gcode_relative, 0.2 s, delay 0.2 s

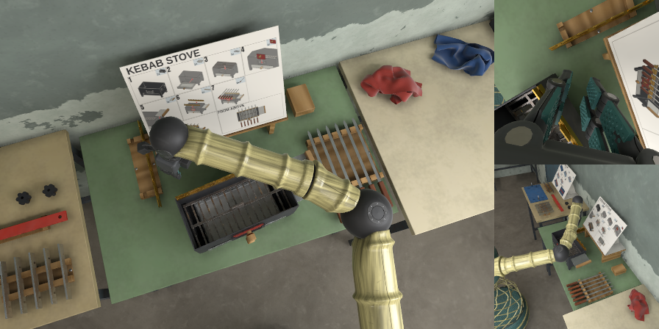R 891 -50 225, 5 12 -99, 66 -75 -6, 24. Base. Camera 540 -104 1221, 26 -13 -96, -43 -90 0

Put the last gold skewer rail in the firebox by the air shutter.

G91 G1 X18.5 Y24.8 Z-15.5 A-1.6 B-1.7 C-7.9 S23.8
